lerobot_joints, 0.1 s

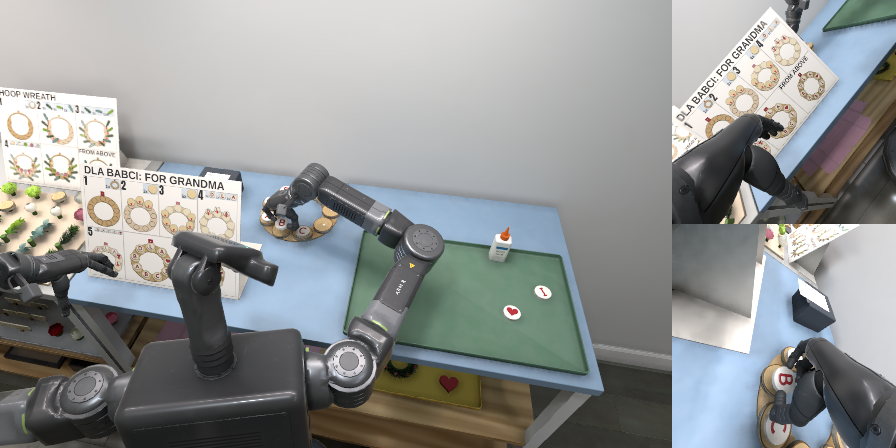R joints 110 40 -78 94 91 -67 4, 599 -99 38, 0 0 -100, 63 78 0, 22, tips 16 21 107, 17 71 108, 6 45 63, -10 42 56, -22 41 51. L joints 103 96 -40 130 120 -84 6, 340 310 145, 3 -3 -100, -79 61 -4, 96, tips 15 12 123, 21 -106 124, 4 -106 125, -13 -107 122, -28 -104 102. Torso joints 107. Base. Camera -246 -168 880, 70 -7 -71, -11 -99 -1
{"right_j1.pos": 109.7, "right_j2.pos": 39.8, "right_j3.pos": -77.5, "right_j4.pos": 93.8, "right_j5.pos": 90.7, "right_j6.pos": -67.2, "right_j7.pos": 3.8, "right_grip.pos": 22, "right_thumb_x.pos": 16.3, "right_thumb_y.pos": 21.5, "right_thumb_z.pos": 106.7, "right_index_x.pos": 17.0, "right_index_y.pos": 71.2, "right_index_z.pos": 107.5, "right_middle_x.pos": 6.2, "right_middle_y.pos": 44.8, "right_middle_z.pos": 62.6, "right_ring_x.pos": -10.5, "right_ring_y.pos": 42.1, "right_ring_z.pos": 56.0, "right_little_x.pos": -21.7, "right_little_y.pos": 41.2, "right_little_z.pos": 51.1, "left_j1.pos": 103.4, "left_j2.pos": 96.3, "left_j3.pos": -39.9, "left_j4.pos": 129.9, "left_j5.pos": 120.0, "left_j6.pos": -84.3, "left_j7.pos": 6.1, "left_grip.pos": 100, "left_thumb_x.pos": 15.1, "left_thumb_y.pos": 12.0, "left_thumb_z.pos": 123.1, "left_index_x.pos": 21.1, "left_index_y.pos": -105.7, "left_index_z.pos": 124.2, "left_middle_x.pos": 4.0, "left_middle_y.pos": -106.2, "left_middle_z.pos": 125.3, "left_ring_x.pos": -12.5, "left_ring_y.pos": -106.9, "left_ring_z.pos": 121.5, "left_little_x.pos": -28.1, "left_little_y.pos": -104.4, "left_little_z.pos": 102.2, "t1.pos": 106.7, "forward.pos": 0.0, "left.pos": 0.0, "turn_left.pos": 0.0}

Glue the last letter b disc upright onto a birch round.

{"right_j1.pos": 109.5, "right_j2.pos": 38.3, "right_j3.pos": -77.6, "right_j4.pos": 92.4, "right_j5.pos": 89.9, "right_j6.pos": -66.7, "right_j7.pos": 4.0, "right_grip.pos": 7, "right_thumb_x.pos": 16.9, "right_thumb_y.pos": 27.9, "right_thumb_z.pos": 105.2, "right_index_x.pos": 17.7, "right_index_y.pos": 64.8, "right_index_z.pos": 105.2, "right_middle_x.pos": 6.2, "right_middle_y.pos": 44.8, "right_middle_z.pos": 62.6, "right_ring_x.pos": -10.2, "right_ring_y.pos": 42.0, "right_ring_z.pos": 56.2, "right_little_x.pos": -21.3, "right_little_y.pos": 41.2, "right_little_z.pos": 51.2, "left_j1.pos": 103.4, "left_j2.pos": 96.3, "left_j3.pos": -39.9, "left_j4.pos": 129.9, "left_j5.pos": 120.1, "left_j6.pos": -84.3, "left_j7.pos": 6.2, "left_grip.pos": 100, "left_thumb_x.pos": 15.1, "left_thumb_y.pos": 12.0, "left_thumb_z.pos": 123.1, "left_index_x.pos": 21.1, "left_index_y.pos": -105.7, "left_index_z.pos": 124.2, "left_middle_x.pos": 4.0, "left_middle_y.pos": -106.2, "left_middle_z.pos": 125.3, "left_ring_x.pos": -12.5, "left_ring_y.pos": -106.9, "left_ring_z.pos": 121.5, "left_little_x.pos": -28.1, "left_little_y.pos": -104.4, "left_little_z.pos": 102.2, "t1.pos": 106.9, "forward.pos": 0.0, "left.pos": 0.0, "turn_left.pos": 0.0}
